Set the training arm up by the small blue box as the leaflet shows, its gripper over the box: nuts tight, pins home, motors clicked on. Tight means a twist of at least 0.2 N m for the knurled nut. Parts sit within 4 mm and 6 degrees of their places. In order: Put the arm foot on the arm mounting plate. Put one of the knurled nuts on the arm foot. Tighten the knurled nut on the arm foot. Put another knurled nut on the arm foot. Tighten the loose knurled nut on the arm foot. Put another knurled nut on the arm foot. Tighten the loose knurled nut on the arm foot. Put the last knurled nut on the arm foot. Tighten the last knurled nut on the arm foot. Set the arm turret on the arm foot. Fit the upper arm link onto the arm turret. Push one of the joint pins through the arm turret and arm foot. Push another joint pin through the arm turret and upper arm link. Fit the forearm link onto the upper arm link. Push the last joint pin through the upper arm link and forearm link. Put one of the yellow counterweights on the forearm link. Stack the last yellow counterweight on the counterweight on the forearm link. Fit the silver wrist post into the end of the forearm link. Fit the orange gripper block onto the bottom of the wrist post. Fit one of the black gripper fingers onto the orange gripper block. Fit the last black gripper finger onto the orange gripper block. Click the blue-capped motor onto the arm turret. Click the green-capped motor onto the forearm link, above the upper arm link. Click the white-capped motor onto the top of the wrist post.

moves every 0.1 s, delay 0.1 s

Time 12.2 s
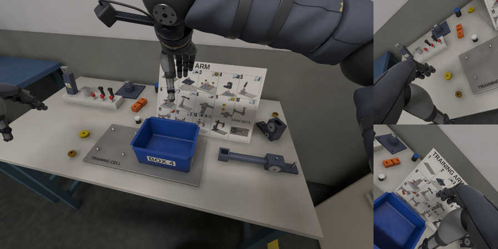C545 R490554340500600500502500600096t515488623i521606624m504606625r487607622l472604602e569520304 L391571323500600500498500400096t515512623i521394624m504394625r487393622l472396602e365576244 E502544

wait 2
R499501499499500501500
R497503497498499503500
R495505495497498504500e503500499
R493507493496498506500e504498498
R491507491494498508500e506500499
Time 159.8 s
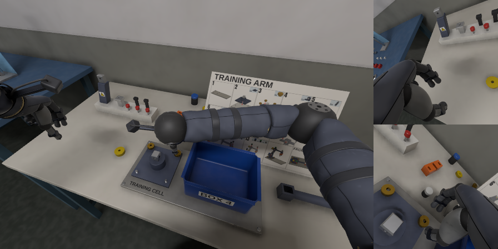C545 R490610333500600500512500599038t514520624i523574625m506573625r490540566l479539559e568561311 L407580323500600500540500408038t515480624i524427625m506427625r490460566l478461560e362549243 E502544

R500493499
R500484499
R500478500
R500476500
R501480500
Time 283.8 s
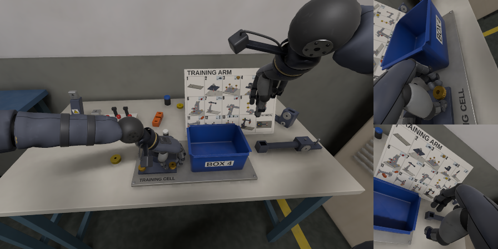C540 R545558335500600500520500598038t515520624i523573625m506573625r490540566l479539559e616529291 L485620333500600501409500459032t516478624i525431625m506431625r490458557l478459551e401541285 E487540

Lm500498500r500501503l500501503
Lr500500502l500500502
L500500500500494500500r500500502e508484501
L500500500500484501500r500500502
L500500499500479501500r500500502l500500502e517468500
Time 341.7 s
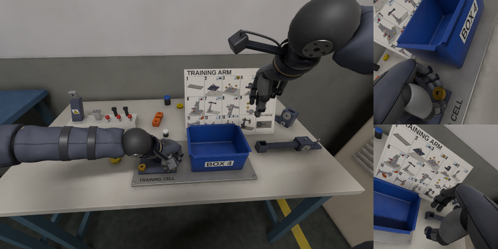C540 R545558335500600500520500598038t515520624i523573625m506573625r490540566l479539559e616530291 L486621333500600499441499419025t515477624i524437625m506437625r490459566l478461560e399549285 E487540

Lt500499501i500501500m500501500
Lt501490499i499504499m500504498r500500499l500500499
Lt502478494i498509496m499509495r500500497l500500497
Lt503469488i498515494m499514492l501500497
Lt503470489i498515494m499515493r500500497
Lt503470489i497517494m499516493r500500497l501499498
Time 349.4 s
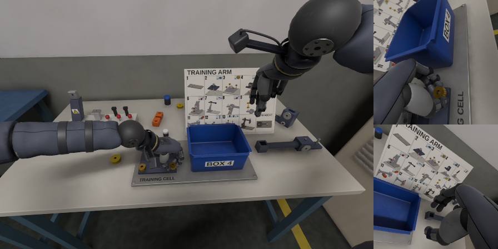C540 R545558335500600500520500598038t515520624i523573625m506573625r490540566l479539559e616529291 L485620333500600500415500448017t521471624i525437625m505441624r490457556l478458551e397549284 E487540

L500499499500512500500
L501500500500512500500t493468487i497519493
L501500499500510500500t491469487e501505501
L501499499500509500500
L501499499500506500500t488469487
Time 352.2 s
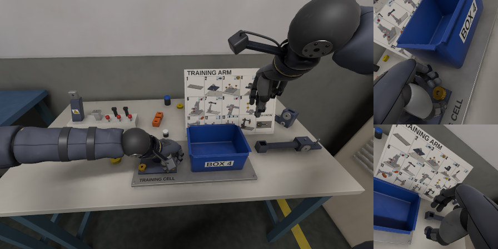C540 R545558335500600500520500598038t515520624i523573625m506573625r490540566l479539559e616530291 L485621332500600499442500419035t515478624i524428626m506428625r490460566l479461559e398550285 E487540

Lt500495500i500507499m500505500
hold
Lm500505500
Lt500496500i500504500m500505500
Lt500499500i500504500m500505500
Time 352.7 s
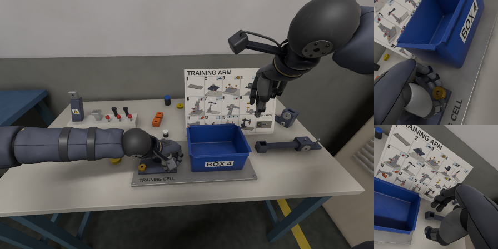C540 R545558335500600500520500598038t515520624i523573625m506573625r490540566l479539559e616530291 L485621332500600499441499419024t515474624i524435625m506434625r490460566l479461559e398550285 E487540

Lt500501500m500505500
Li499499500m500505500
Lt500494499i499502499m500501499
Lt501481495i498508497m500507496r500500498l500500498
Lt502474492i498512497m500510495r500500497l501500497
Lt502476492
Li498512496m499511495r500500497l501499497
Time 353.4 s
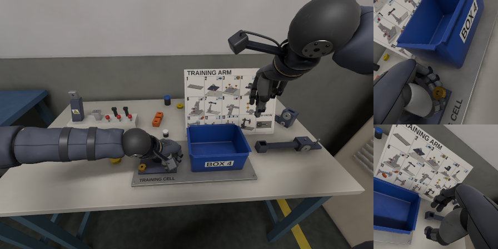C540 R545558335500600500520500598038t515520624i523573625m506573625r490540566l479539559e616530291 L485621332500600499441499419019t515472624i524437625m506438625r490460564l479461557e398550285 E487540

Lr500500497
Ll500500498
L500500500500501500500r500500497l500500498
L500499500501504500500
L500499500501507500500m500510496r500499497l500499498
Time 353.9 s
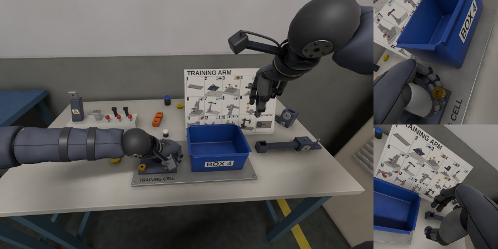C540 R545558335500600500520500598038t515520624i523573625m506573625r490540566l479539559e616530291 L485621332500600500439500421019t515472624i523437625m506438625r491460559l479460554e398550285 E487540

L500499500500509500500
L500499500500510500500
L500500500500511500500t501476492i499513496m500510496r499499499l500499498
L500500500500511500500t500473490i498515495m500511495r499499499
L501499500500511500500t500470488i498516494m500512494
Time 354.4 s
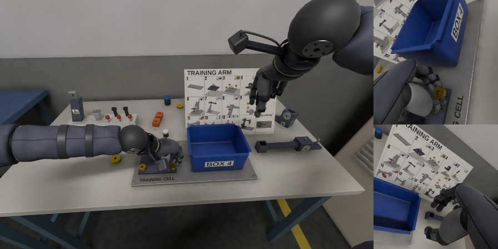C540 R545558335500600500520500598038t515520624i523573625m506573625r490540566l479539559e616530291 L485621333500600500425500433018t518472624i524437625m506440624r490458557l478459551e397549284 E487540

L501499499500511499500t499468487i497517494m500513494r500499499
L501500499500512499500t498468487
L501500499500512500500t496469487r500499499
L501499499500511500500
L501499499500511500500t493469487i498518493m500511495
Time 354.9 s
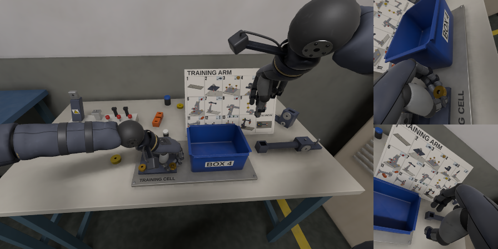C540 R545558335500600500520500598038t515520624i523573625m506573625r490540566l479539559e616530291 L485621333500600500413500450017t522471624i523436625m506441624r490457556l478458551e397551284 E487540

L501500498500512500500e501506501
L501500498500512500500
L501499498500510500500t490469487m500510495
L501499498499508500500
hold
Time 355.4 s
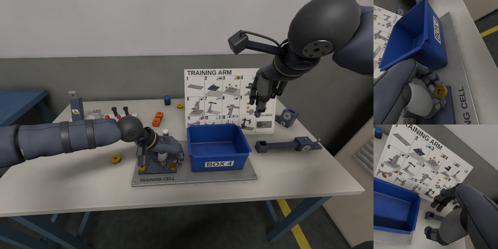C540 R545558335500600500520500598038t515520624i523573625m506573625r490540566l479539559e617530290 L485621333501600500406500466013t509467623i523436625m506443624r490457556l478458551e397554284 E487540

L502499496500502500500
Lt509477491i497523491m499510495
Lt513485495i498519494m499509496
Lt511491497i498515495m499509496l500500501
Lt509502502i499506497m500501498r500501503l501501502
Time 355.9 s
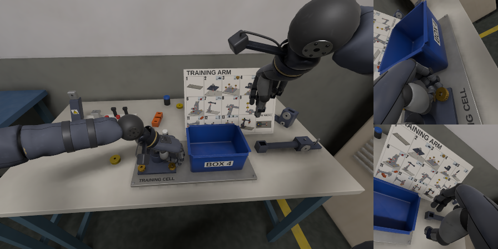C540 R545558335500600500520500598038t515520624i523573625m506573625r490540566l479539559e616530290 L486620333501600501406501467000t506449616i524440625m505444624r490457556l478458551e397554284 E487540

Lt508520507i500494500m501490501r500501504l501502505
Lt508528508i500488500m501486501r500502508l501502507
Lt509532508i500488500m501488501r500501505l500501506
L497504494t512534507i500492500r500500502
Lt512530505i500498500r500500502l500500502
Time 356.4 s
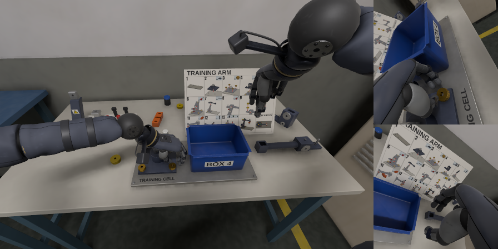C540 R545558335500600500520500598038t515520624i523573625m506573625r490540566l479539559e616530291 L486619333501600501405501468026t509469622i524428625m506429625r490459563l479461558e397554285 E487540

Lt513524502
L499501501499496500500t502501500r500500502
L500500500500487500500t498491500r500500502
L500500499500479501500t495489500
L499500499500474501500t497492500e502484500
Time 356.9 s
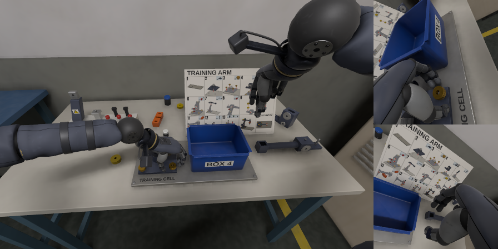C540 R545558335500600500520500598038t515520624i523573625m506573625r490540566l479539559e616530291 L485621332500600500413500451039t516482624i524428625m507428625r490459566l479461559e397550285 E487540

L500500500500472500500e500498500
L501499500500473499500
L500499501500476500500
L500500500500486500500
L501500500500495500500
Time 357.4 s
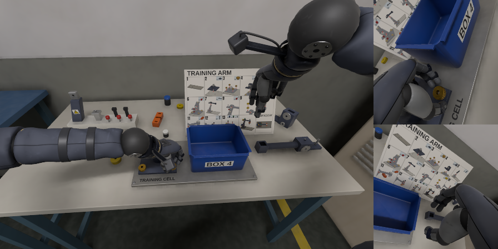C540 R545558335500600500520500598038t515520624i523573625m506573625r490540566l479539559e616530291 L485621333500600500441500419035t515478624i524428625m507428625r490459566l479461559e398551285 E487540

L500500500
Lt500497500i500502500m500503500
Lt500496500i500504500m500505500
Lt500496500
Lt500496500i500504500m500505500
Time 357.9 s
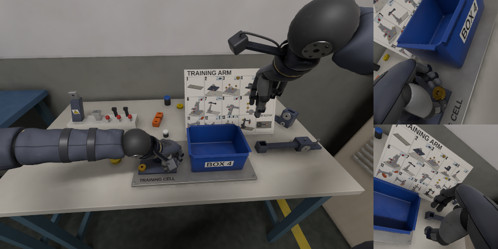C540 R545558335500600500520500598038t515520624i523573625m506573625r490540566l479539559e616530291 L485621332500600500441500419027t515475624i524432625m507433625r490459566l479461559e398551285 E487540

Lt500496500i500504500m500505500
Lt500501500i500504500m500505500
Lt500501500i500504500m500505500
Li500504500m499500500
Li500504500m500499500
Lt500493499i499502500m500504499
Lt501480494i499507497m500510496r500500497l500500498
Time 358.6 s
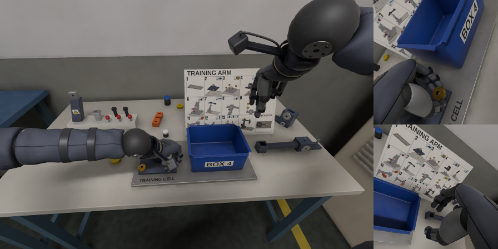C540 R545558335500600500520500598038t515520624i523573625m506573625r490540566l479539559e616530291 L485621333500600500441500419023t515475625i524437626m506436626r490459566l479461559e398551285 E487540

Lt502477493i498509496m499512495l501500497
Lt502478493i498510496r500500497
Lt502477493i498511497m499512495r500500497l501499497
Lt503476492r500500497
Lt503473490i498513496m500514494l500500498
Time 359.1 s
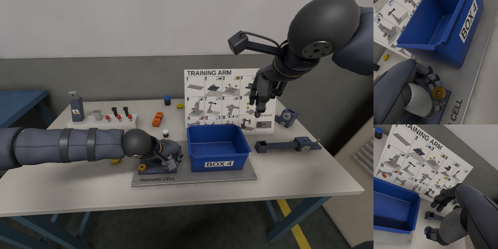C540 R545558335500600500520500598038t515520624i523573625m506573625r490540566l479539559e616530291 L485621332500600499441500419019t515472624i523438625m506438625r490459562l479460556e398551285 E487540

Lt503478492i499510496m500511495r500500497l500500498
L500500500500503500500l500500498
L500499500500506500500r500499497l500499498
L500499500500508500500l500499498
L500499500500510500500
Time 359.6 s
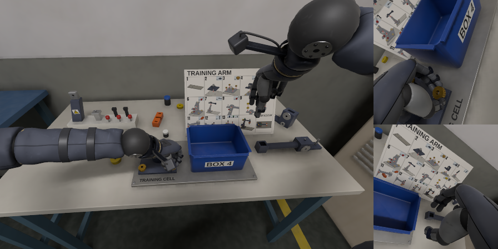C540 R545558335500600500520500598038t515520624i523573625m506573625r490540566l479539559e616530291 L485621332500600499437500423019t516472624i524438625m506439625r490459558l479459553e398551285 E487540

L500499500500511500500t500478493r499499498
L501499500500511499500t500477492i498512496m500512495l500499499
L501499499500511499500t499473490i497513495m499513494e499496499
L500499499500511500500t499470489i497515495m499514494r500499499
L501499499500511500500t498469487i497516494m499514493
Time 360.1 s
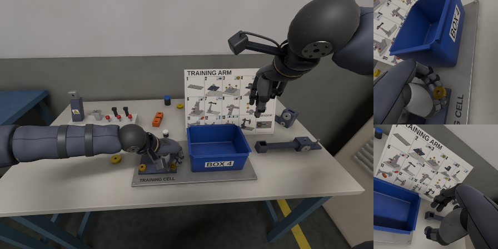C540 R545558335500600500520500598038t515520624i523573625m506573625r490540566l479539559e617530291 L485621333500600499422500437018t519471624i523437625m505440625r490458556l478458551e397549284 E487540

L501499499500511500500
L500499499500512500500t496469487r500499500
L500499499500512500500
L501499499500511500500t494470488
L501499499500511500500t492470488m501512494
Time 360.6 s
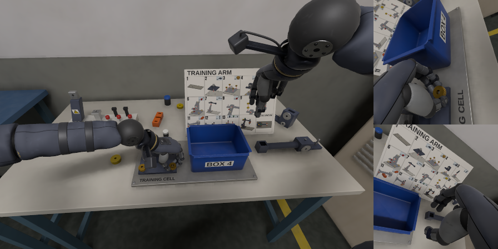C540 R545558335500600500520500598038t515520624i523573625m506573625r490540566l479539559e616530291 L485621333500600499411500454017t522471624i523436625m504441624r490457556l478458551e397552284 E487540

L501499499500510500500
L501499498500509500500t489470487
L501499498500506500500
Lt487470487i499518494
hold
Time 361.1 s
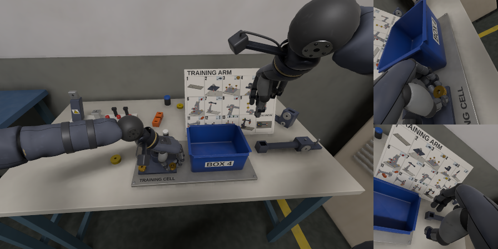C540 R545558335500600500520500598038t515520624i523573625m506573625r490540566l479539559e616530291 L485621333500600500406500466017t523471624i523436625m505442624r490457556l478458551e397555284 E487540

Lt486470487
Lt490475490i498514495m500509495
Lt495491498i498505499m501504499
Lt509501500i499499500m500499500
Lt510503501i499498500m500497500
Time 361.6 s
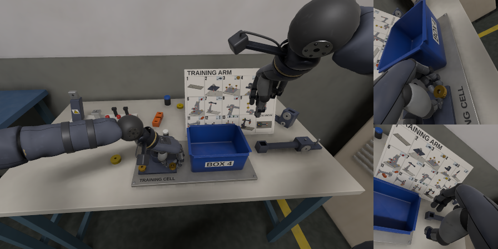C540 R545558335500600500520500598038t515520624i523573625m506573625r490540566l479539559e616530290 L485621333500600500406500467016t510470623i525436626m505442624r490457556l478458551e397555284 E487540

L501500497t509503500i499497500m500496500
Lt505503500i499496500m500496500
Lt501506500i500494500m501490500r500500503l500501501
Lt497506500m501489500r500503506l501502505
Lt495503501m501492501r500501504l500502504
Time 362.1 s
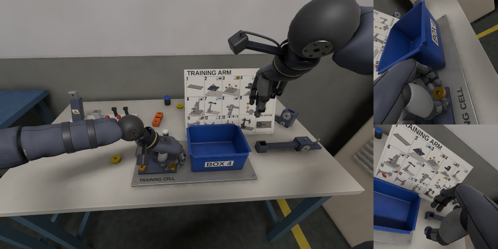C540 R545558335500600500520500598038t515520624i523573625m506573625r490540566l479539559e616530291 L486621332500600499406500467031t521477624i524430626m505433625r490457557l478459551e397555285 E487540

Lm501498501r500502505l501502506
L500500500500499500500t497499500r500501505
L500500500500491500500l501501504e499489499
L499500500500482500500
L499500499500476500500r500500501
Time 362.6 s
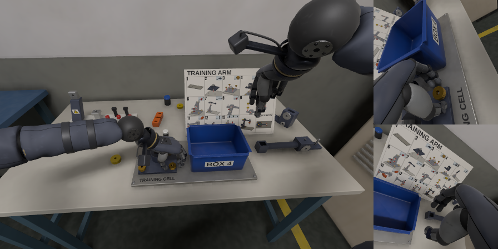C540 R545558335500600500520500598038t515520624i523573625m506573625r490540566l479539559e616529291 L485621333500600499411500455035t515479624i524428626m506428626r490460565l479461559e397551284 E487540

L500500499500473500500e499495499
L501499500500473500500
L500500501500474500500
L500500500500481500500
L501500500500491500500
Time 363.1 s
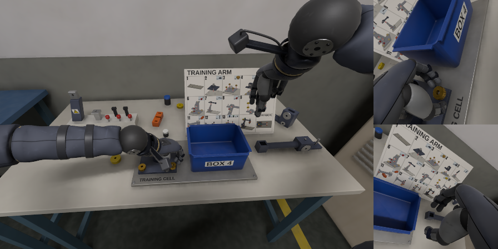C540 R545558335500600500520500598038t515520624i523573625m506573625r490540566l479539559e616529291 L485621332500600499438500421035t515479624i524428626m506428626r490460566l479461559e398550285 E487540

L501499500
hold
Lt500495500i500506500m500505500
hold
Li499506500m500506500
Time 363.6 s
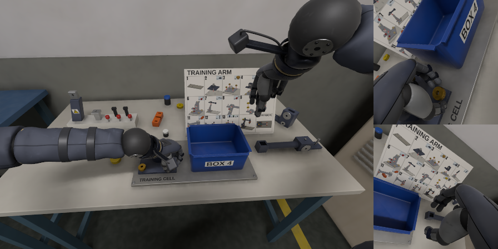C540 R545558335500600500520500598038t515520624i523573625m506573625r490540566l479539559e616529291 L486620332500600499442500419028t515475624i524432626m506432626r490460566l479461559e398550285 E487540

Lt500496500i499506500m500506500
Lt500501500i500506500m500506500
Li500506500m500506500
Lt500494499i500504499m500503499
Lt501481495i498509497m499508496r500500498l500499498
Lt503469489i497514494m499513493r500500497l501500497
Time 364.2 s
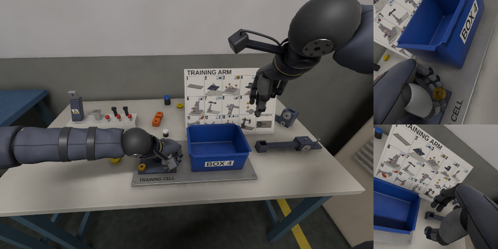C540 R545558335500600500520500598038t515520624i523573625m506573625r490540566l479539559e616529291 L486620333500600500442500419021t515474624i524438626m506438626r490460565l479461559e398550285 E487540

Lt504467487i497516493m499515492
Lt504467487i497518493m500516492r500500497l501500497
Lr500500497
Ll500500498
Lr500500497l500500498
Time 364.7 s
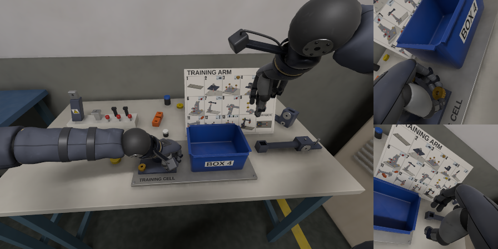C540 R545558335500600500520500598038t515520624i523573625m506573625r490540566l479539559e616529291 L485621332500600499441500419019t515472624i523438625m507439625r490460561l479461555e398550285 E487540

L500499500500502500500
L500499500500505500500r500499497l500499498
L499499500500507500500
L500500500501509500500
L500500500501511500500r499499499l500499499
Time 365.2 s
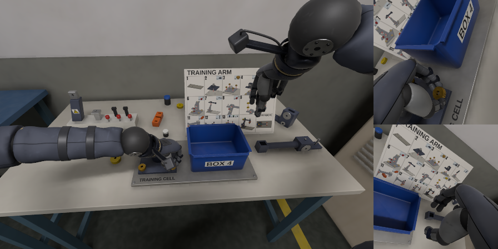C540 R545558335500600500520500598038t515520624i523573625m506573625r490540566l479539559e616529291 L485621333500600500434500425018t517472624i523438625m507439625r490459558l479460552e397550285 E487540

L500499499500511500500
L500500499500511500500
L500500499500511499500t499467486m498514493r500499499l500499499
L500499499500511499500
L500499499500511500500
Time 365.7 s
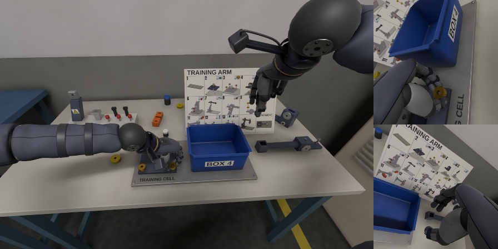C540 R545558335500600500520500598038t515520624i523573625m506573625r490540566l479539559e616529291 L485620333500600500421500439018t520472624i523438626m506440625r490458557l478459551e397550284 E487540

L500500499500511500500t496468487m500513494r500499499
L501499499500512500500
L500499499500512500500
L500500498500512500500t492468487
L501499498500511500500
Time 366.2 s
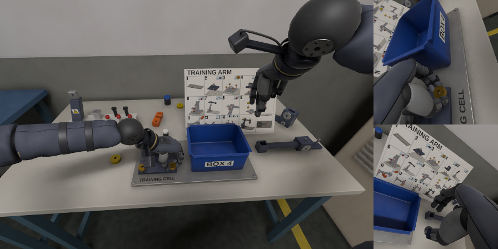C540 R545558335500600500520500598038t515520624i523573625m506573625r490540566l479539559e616529291 L485621333500600500409500458017t524471624i523437626m506442624r490457556l478458551e397553284 E487540

L501499498500509500500t489469487i498520492m499511495
L501500497500507500500
Lt486469486m500510495
L500499498
Lt485469486
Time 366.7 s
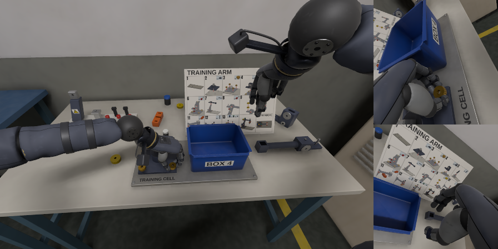C540 R545558335500600500520500598038t515520624i523573625m506573625r490540566l479539559e616529291 L485620333501600500406501466016t524470624i523436626m505442624r490457556l478458551e397555284 E487540

hold
Lt492484495i500511497m500505498
Lt501500500i500501500m500501500
Lt500502500i500499500m500499500
Lt500503500i499497500m500497500
Lt498503500i499497500m500496500
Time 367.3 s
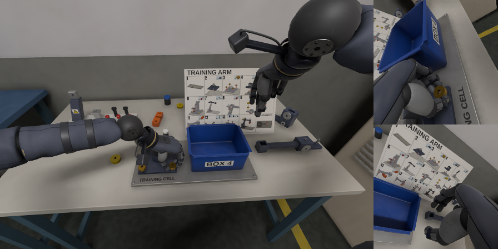C540 R545558335500600500520500598038t515520624i523573625m506573625r490540566l479539559e616529291 L485620333501600500406501467021t525473624i523434626m505440625r490457556l478458551e397555284 E487540

Lt496507500i500493499m500489500r500501502l500501501
Lt494507500i501493499m501486499r500503503l501503503
Lt493505500r500502506l501502505
Li501498500m501495500r500501504
L500500500t496500500m501500501r500500503
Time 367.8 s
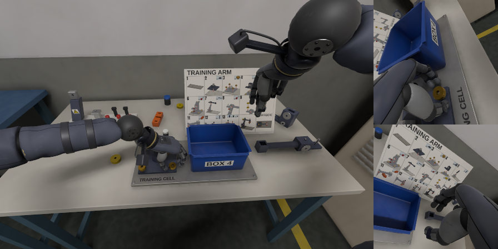C540 R545558335500600500520500598038t515520624i523573625m506573625r490540566l479539559e616529291 L485620332500600500406500467039t517480624i523426625m506425624r490460561l479461555e397555284 E487540

L500495500r500500502l500499503e500495500
L500485500r500500502e499488499
L500478500r500500502
L500477500r500500502l500500501
L500482500r500500502
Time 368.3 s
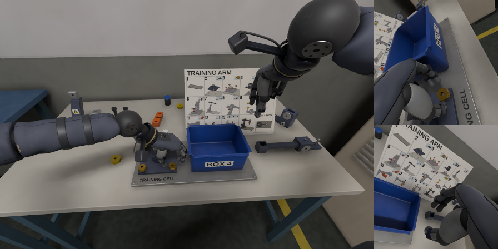C540 R545558335500600500520500598038t515520624i523573625m506573625r490540566l479539559e616530291 L485614332500600500406500467038t515480624i524426625m506426625r490460564l478460558e396550284 E487540

L500491500r500500502l500501501
hold
hold
Ll501500501
L500495500
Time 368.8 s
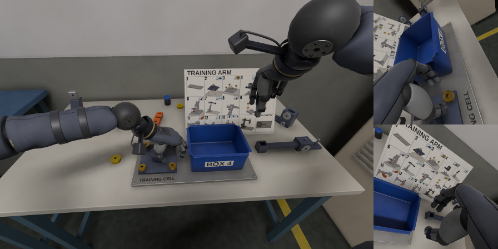C540 R545558335500600500520500598038t515520624i523573625m506573625r490540566l479539559e616530291 L485610333500600500406500467038t515480624i524426625m506426625r490460566l478461559e396550284 E487540

L500485500
L500472500
L500462499e500480497
L500458500e500477496
L500459500
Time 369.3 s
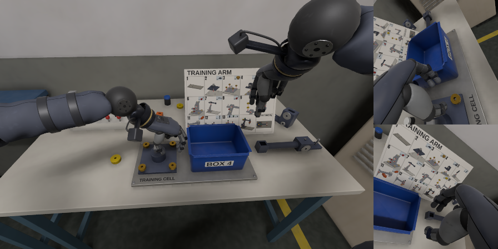C540 R545558335500600500520500598038t515520624i523573625m506573625r490540566l479539559e616530291 L485594333501600500406501467038t515480624i524426625m506426625r490460566l479461560e396542283 E487540

L500466500
L500475500
L500486500
L500494500
hold
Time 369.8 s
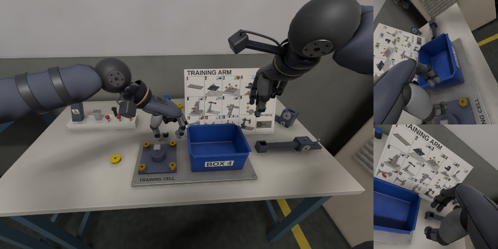C540 R545558335500600500520500598038t515520624i523573625m506573625r490540566l479539559e616530291 L485583333500600500406500467038t515480624i524426625m506426625r490460566l479461560e397537282 E487540

hold
hold
B502500496
B507500486
B514500471
R501501502 B520499456
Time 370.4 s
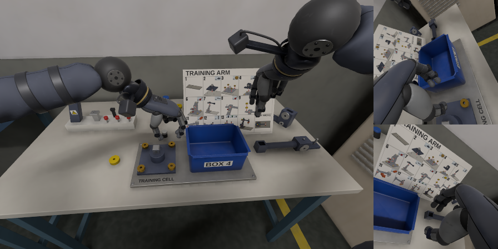C540 R545558335500600500520500598038t515520624i523573625m506573625r490540566l479539559e617530291 L485583333501600500406501467038t515480624i524426625m506426625r490460566l479461560e398537285 E487540

R502501502 L502502502 B526499444
B531498437
B533498432
B534498430
B533498431
